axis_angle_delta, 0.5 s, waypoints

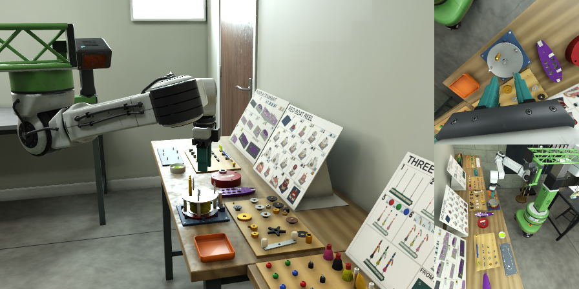R 751 54 164, 0 0 -100, 55 83 0, 34. Base. Camera 372 -1070 564, 34 90 -27, 94 -35 -1

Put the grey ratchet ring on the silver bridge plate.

position: 9.2 -2.3 -7.7; rotation: 0.00 -0.03 1.00 13.9
base: 0.0 0.0 0.0
